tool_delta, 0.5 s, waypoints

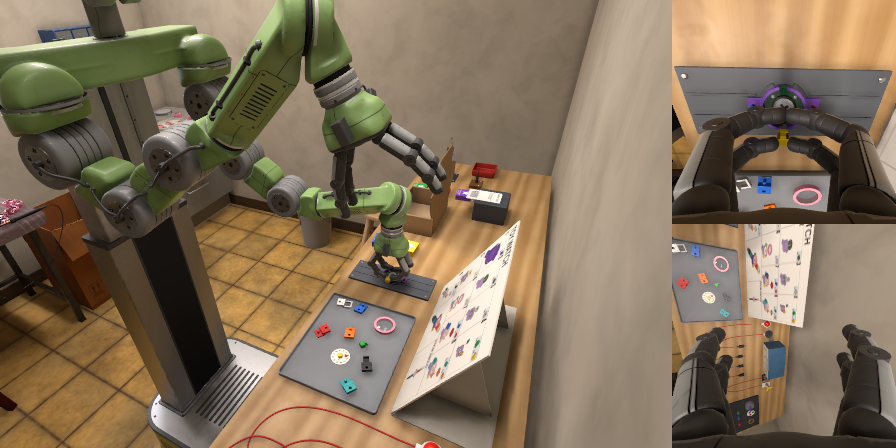R 65 262 498, 42 90 -9, 84 -42 -35, 126, tips 18 -74 147, 18 74 147, -18 74 147, -18 -74 147. L 120 718 851, 1 100 1, 88 0 -47, 0, tips 18 8 130, 18 -5 130, -18 -13 131, -18 12 131. Base. Camera 748, -3 53 85, 100 5 0

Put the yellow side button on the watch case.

R500500500 L502499503t500498500i500502498m500503499r500496498 B500500500
